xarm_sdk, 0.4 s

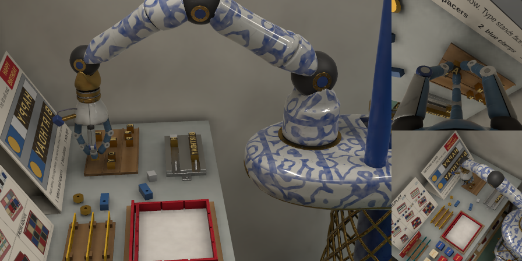R 614 -55 57, 0 0 -100, 3 -100 0, 17, tips 0 -16 146, 15 8 147, -15 8 147. Base. Camera 455 1406 851, -6 -89 -46, -100 8 -2
arm.set_servo_cartesian([613.6, -54.5, 56.5, 180.0, 0.0, 1.8])
arm.set_gripper_position(103)
arm.move_thumb(0.0, -15.7, 146.4)
arm.move_index(14.6, 8.2, 146.8)
arm.move_middle(-15.3, 8.3, 146.5)
base.move(0.0, 0.0, 0.0)

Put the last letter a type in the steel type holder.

arm.set_servo_cartesian([548.3, -74.4, 72.5, 180.4, 0.2, 0.7])
arm.set_gripper_position(16)
arm.move_thumb(0.0, -7.4, 143.0)
arm.move_index(2.4, 1.8, 140.4)
arm.move_middle(-3.1, 1.9, 141.0)
